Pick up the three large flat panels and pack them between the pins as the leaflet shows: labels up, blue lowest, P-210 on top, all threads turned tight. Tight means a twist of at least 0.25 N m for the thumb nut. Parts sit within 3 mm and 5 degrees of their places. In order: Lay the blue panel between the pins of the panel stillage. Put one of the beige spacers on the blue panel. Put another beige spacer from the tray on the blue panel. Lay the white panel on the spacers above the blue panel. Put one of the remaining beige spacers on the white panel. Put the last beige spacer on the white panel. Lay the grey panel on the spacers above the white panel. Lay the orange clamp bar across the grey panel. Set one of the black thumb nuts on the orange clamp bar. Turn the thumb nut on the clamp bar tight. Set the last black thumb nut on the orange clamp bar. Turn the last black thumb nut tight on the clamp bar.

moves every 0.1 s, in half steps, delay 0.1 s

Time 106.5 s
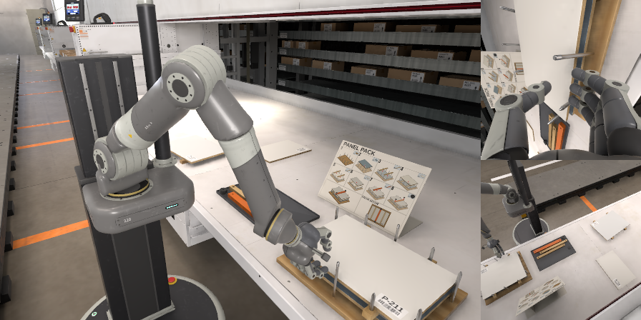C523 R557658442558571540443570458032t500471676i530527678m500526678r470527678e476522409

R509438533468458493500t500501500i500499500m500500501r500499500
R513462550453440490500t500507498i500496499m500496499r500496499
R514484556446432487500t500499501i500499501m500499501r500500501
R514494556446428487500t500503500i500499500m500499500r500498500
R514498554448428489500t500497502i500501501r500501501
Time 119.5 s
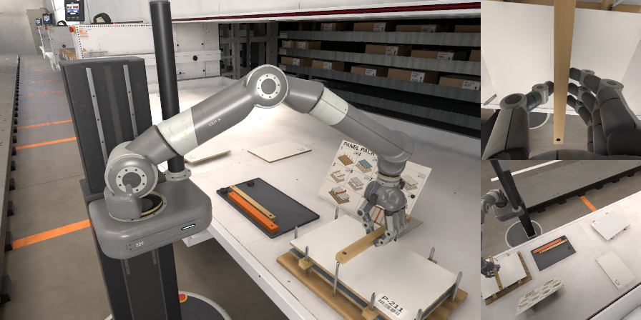C523 R604647449500600500558500418020t500477675i530520678m500521678r470521678e515535448

B541500500
B534500501
B527500501
B520500500
B512500500
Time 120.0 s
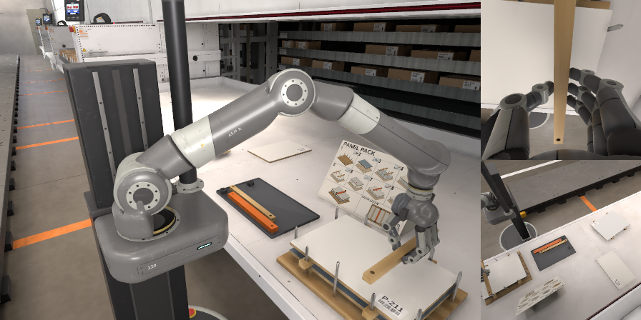C523 R615647432500600500558501418020t500477675i530520678m500521678r470521678e526535431

hold
hold
hold
hold
hold
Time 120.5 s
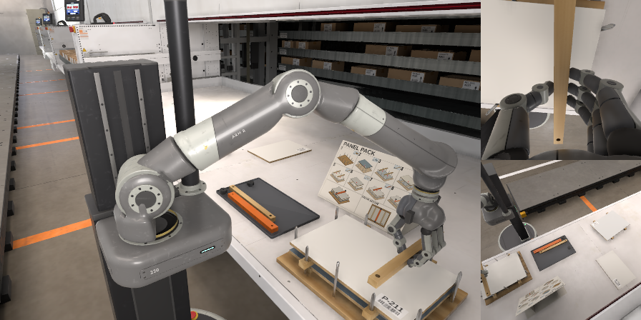C523 R616647430500600500558500419020t500477675i530520678m500521678r470521678e528535428

Rt500519493r500488496
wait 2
R500518502500500498500
R503538503498502498500
R503546503498502498500
R505540503
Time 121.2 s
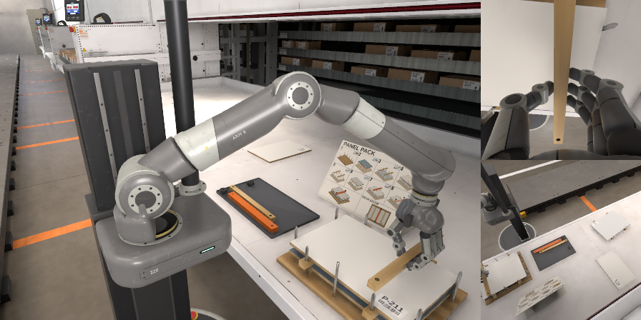C523 R617651430500600499557499418020t500477675i530520678m500521677r470521678e529537429

R500528502500502498500
R500520500
R500518500500500498500
R500524500
R500534500
